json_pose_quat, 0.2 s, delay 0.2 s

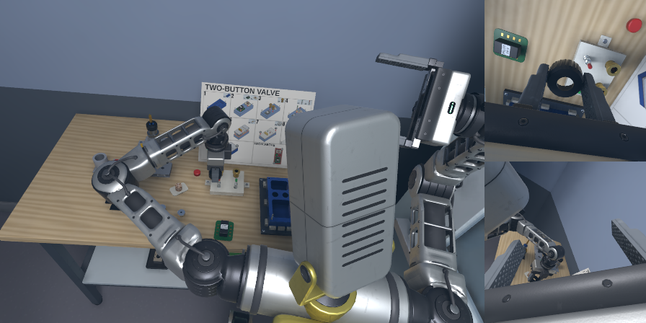R 257 -9 597, 13 99 -2, 67 -7 74, 110. L 404 287 154, 0 0 -100, 98 21 0, 41. Base. Camera -186 158 856, 68 6 -73, 17 -98 8
{"right": {"position": [0.257, -0.009, 0.597], "rotation": [0.210, -0.300, -0.649, -0.667], "gripper": 0.110}, "left": {"position": [0.404, 0.287, 0.154], "rotation": [0.000, -0.627, -0.779, 0.000], "gripper": 0.041}, "base": [0.000, 0.000, 0.000]}

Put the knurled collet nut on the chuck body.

{"left": {"position": [0.380, 0.385, 0.165], "rotation": [0.002, -0.515, -0.857, 0.002], "gripper": 0.031}}
